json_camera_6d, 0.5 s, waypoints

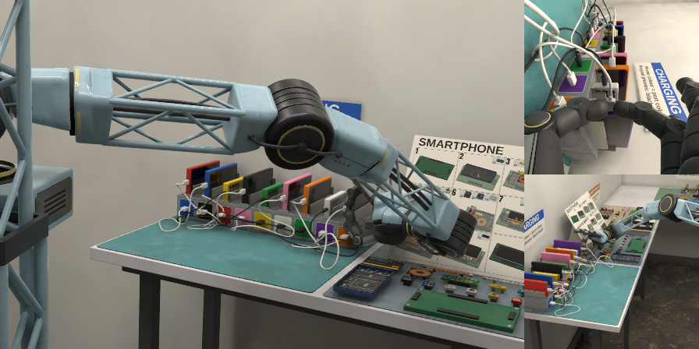R 194 76 1665, -66 -14 74, 7 -99 -12, 5, tips 0 -16 159, 30 94 176, 0 12 160, -30 95 176. Camera 495, 5 -98 -20
{"arm": {"position": [0.194, 0.076, 1.665], "rotation": [-0.745, 0.029, -0.667, 0.070, -0.990, -0.121], "gripper": 0.005, "thumb": [0.000, -0.016, 0.159], "index": [0.030, 0.094, 0.176], "middle": [0.000, 0.012, 0.160], "ring": [-0.030, 0.095, 0.176]}}

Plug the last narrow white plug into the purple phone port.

{"arm": {"position": [0.197, 0.076, 1.670], "rotation": [-0.746, 0.031, -0.666, 0.069, -0.990, -0.123], "gripper": 0.000, "thumb": [0.000, -0.002, 0.149], "index": [0.030, 0.094, 0.176], "middle": [0.000, -0.009, 0.147], "ring": [-0.030, 0.095, 0.176]}}
